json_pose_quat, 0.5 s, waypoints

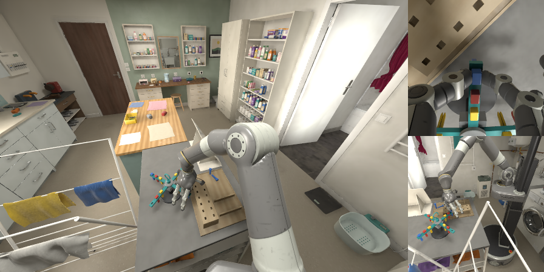R 480 333 985, -5 5 -100, -94 34 6, 7, tips 0 -16 174, 30 95 176, 0 14 177, -30 95 176. Base. Camera 27 170 1738, 80 12 -58, 14 -99 0
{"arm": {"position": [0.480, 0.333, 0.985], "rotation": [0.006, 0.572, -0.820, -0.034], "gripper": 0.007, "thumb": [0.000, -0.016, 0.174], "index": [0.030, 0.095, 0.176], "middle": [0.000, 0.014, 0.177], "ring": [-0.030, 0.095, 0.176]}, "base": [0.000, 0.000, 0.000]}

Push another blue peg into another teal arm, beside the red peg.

{"arm": {"position": [0.480, 0.333, 0.986], "rotation": [0.005, 0.572, -0.820, -0.034], "gripper": 0.016, "thumb": [0.000, -0.020, 0.175], "middle": [0.000, 0.019, 0.177]}}
